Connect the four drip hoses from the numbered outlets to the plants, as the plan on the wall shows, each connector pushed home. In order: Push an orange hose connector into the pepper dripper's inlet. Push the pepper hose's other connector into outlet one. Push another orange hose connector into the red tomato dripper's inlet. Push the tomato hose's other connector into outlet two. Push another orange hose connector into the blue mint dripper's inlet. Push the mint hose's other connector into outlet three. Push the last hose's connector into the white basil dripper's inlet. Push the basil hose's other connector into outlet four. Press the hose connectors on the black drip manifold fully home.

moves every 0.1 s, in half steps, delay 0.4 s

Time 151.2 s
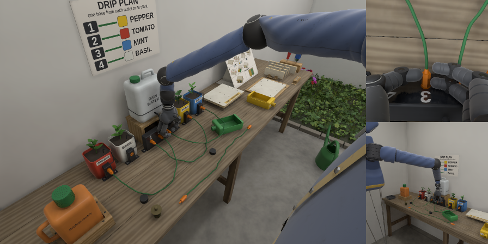C538 R479692471499600500431500428018t500479659i515520660m485520659e571550449

R505472415501464498500m500496501
R511486415500462500500
R516494419498462499500m500497500
R518496420498462499500
R520496420500462500500e494488500
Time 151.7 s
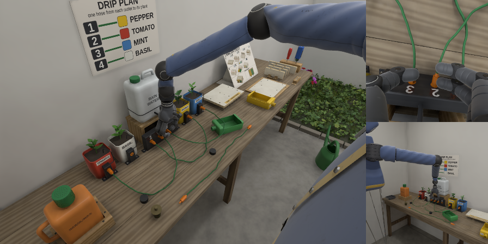C538 R479681457499600501447500415029t500474659i515524660m485528660e573540451

R522496421500460500500
R522496421498462499500
R522496421498462499500
R521498423501462498500
R521498423501462498500e483496494
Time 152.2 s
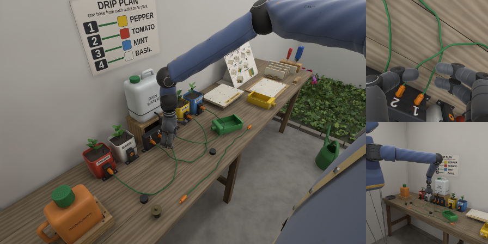C538 R484680436499600501481501402028t500474659i515524660m485525660e575536452

R519498422498462499500e481494494
R519496422498462499500e485496495
R524498421500462500500e485498495
R524498421500462500500e481496494
R522498421500462500500
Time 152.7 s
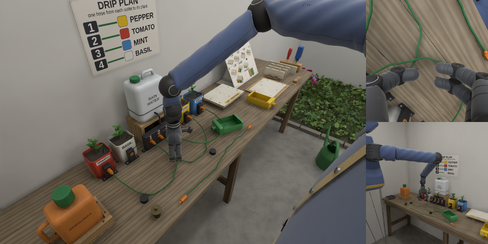C538 R489680415499600500517500401028t500474659i515524660m485525660e572534451

R520502420498462499500
R520508420499462497500
R521520423501464498500
R519534422500464500500e462526481
R515546433500468500500
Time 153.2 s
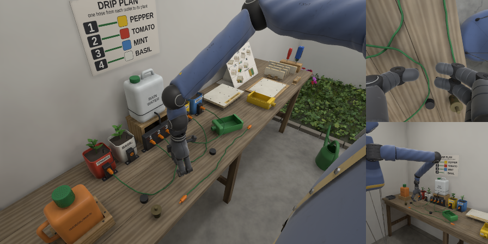C538 R495681394499600500550501414028t500474659i515524660m485525660e565534449

R512552451500476500500
R508542469500488500500
R504518487
R501502496
hold
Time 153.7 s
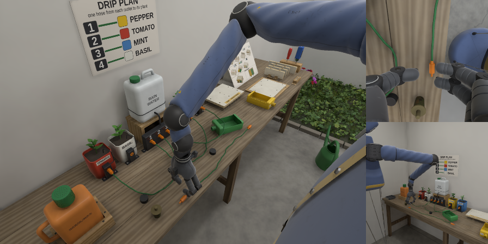C538 R499689377500600500573500432028t500474659i515524660m485525660e556539445

hold
R499498497500498500500
R501500498
R503516499
R503532499500498500500
R503538499e516544501
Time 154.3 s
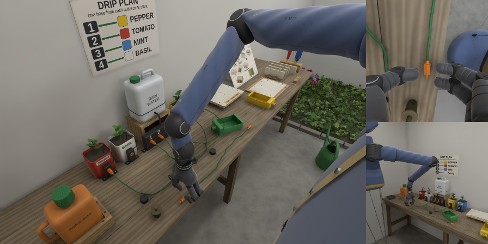C538 R500694375500600500575500434028t500474659i515524660m485525660e554544443

R501534496500498500500e530554505
R501530498e525548502
R501524496e513528500
R501512496e504512499
Re504504501
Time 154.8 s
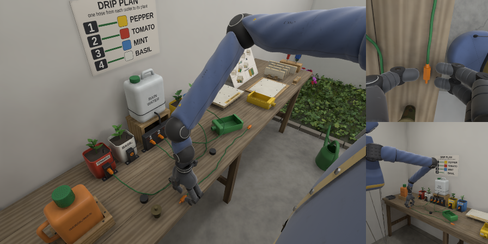C538 R500701375500600500576500435028t500474659i515524660m485525660e557553443

R499500497
Rt500503500i500496500m500496500
Rt500504500i500495500m500495500
Rm500495500
Rt500503500i500495500m500495500
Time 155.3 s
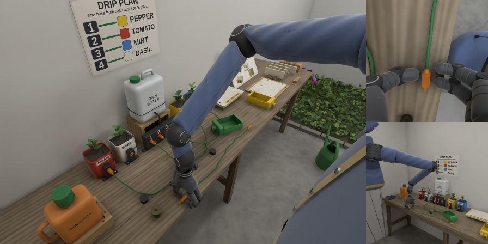C538 R500705375500600500577500436028t500474658i515524660m485525660e558556442

Rt500503500i500495500m500495500
Rt500503500m500495500
Rt500503500i500496500m500495500
Rt500504500i500496500m500495500
Rt500499500i500496500m500501500
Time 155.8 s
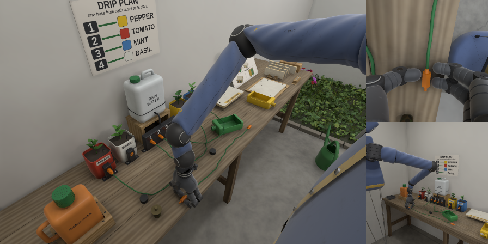C538 R500705375500600500576500436017t500479658i515518660m485518660e558557442

Ri500495500
Ri500495500
Ri500495500
Ri500495500
Rt500502500i500501500
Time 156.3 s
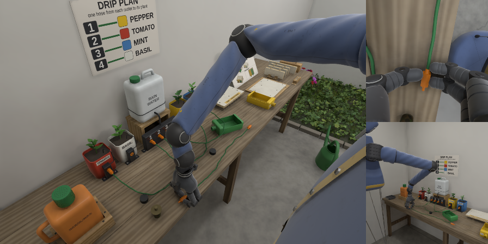C538 R500705375500600500577500436010t500481658i515513660m485514660e558557442

Rt500510496i500495497m500493497
Rt500518491i500488493m500487494
R501498498t500522486i500483489m500482490
R501490498t500521487
R501482498i500482490
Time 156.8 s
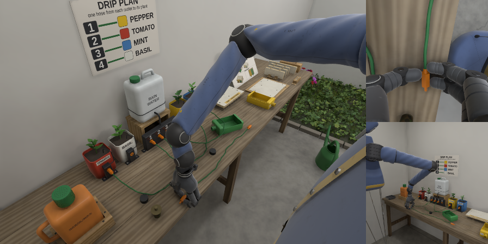C538 R500705375500600500576500436010t500480658i515509660m485516660e558557442

R499472497t500519489i500483491m500484492
R499466497t500516491i500485492m500486493
R501466498t500514492i500486493m500487494
R501472498
R501482498t500515492
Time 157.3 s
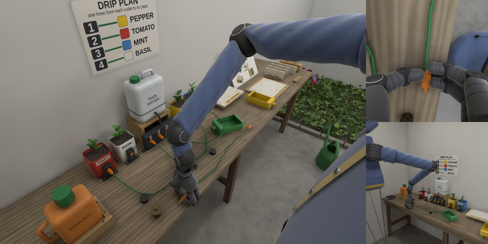C538 R500703375500600500576500436005t500484657i515509660m485514659e558555443

R499492497
hold
hold
hold
hold
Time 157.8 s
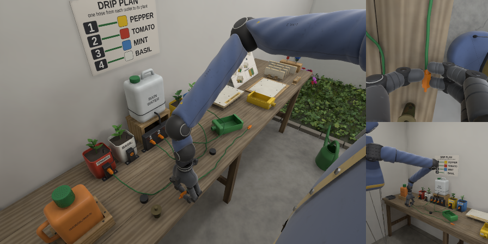C538 R500696375500600500576500436006t500484658i515509660m485515660e559551444

hold
hold
hold
hold
hold
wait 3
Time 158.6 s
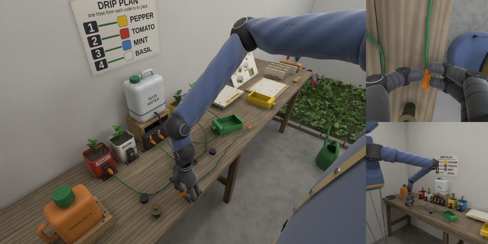C538 R500696375500600500576500436006t500484658i515509660m485514660e559551444

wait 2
R493472502500502500500e504478508
R485444506500504500500e501458509
R480416510500514500500t500516490i500485491m500485492e506444513
R480402510500524500500e510436514
R480394510500528500500e511434512
R480394508501528498500t500518489i500483490m500484491e511434512
